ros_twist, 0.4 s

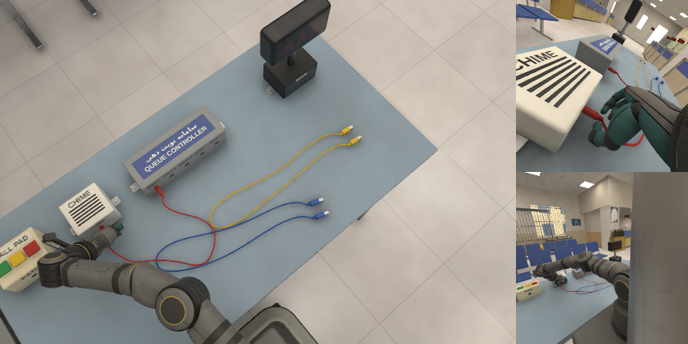R 623 84 28, 28 -2 -96, -9 -100 0, 9, tips 14 24 90, 15 54 92, 5 36 61. Base. Camera 180 -60 1183, 27 -22 -94, -64 -77 0

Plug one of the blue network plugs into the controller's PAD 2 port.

twist: {linear: {x: -0.013, y: 0.001, z: 0.025}, angular: {x: 0.00, y: 0.00, z: 0.00}}
gripper: {position: 0.010}
thumb: {thumb_x: 0.000, thumb_y: 0.000, thumb_z: 0.000}
index: {index_x: 0.000, index_y: 0.000, index_z: 0.000}
middle: {middle_x: 0.000, middle_y: 0.001, middle_z: 0.002}
cmd_vel: {linear: {x: 0.000, y: 0.000}, angular: {z: 0.000}}
